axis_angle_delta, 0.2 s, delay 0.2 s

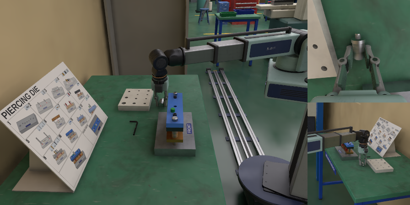R 587 418 19, 4 -17 -98, -97 -24 0, 24. Base. Camera 175 1352 556, 39 -80 -46, -91 -42 -4

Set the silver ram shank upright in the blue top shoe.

position: 0.0 0.0 5.7; gripper: 1.6
